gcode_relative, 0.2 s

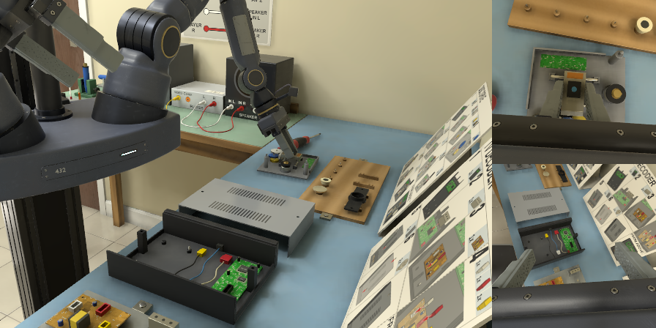R 415 -130 363, 24 70 -67, 95 -3 31, 110. L 232 533 42, 52 21 -83, 38 -92 0, 29. Base. Camera 883 -364 454, -62 68 -38, 73 69 4

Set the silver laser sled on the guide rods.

T2 G91 G1 X-0.4 Y-0.2 Z-4.4 A0.0 B0.0 C0.0 S0.0
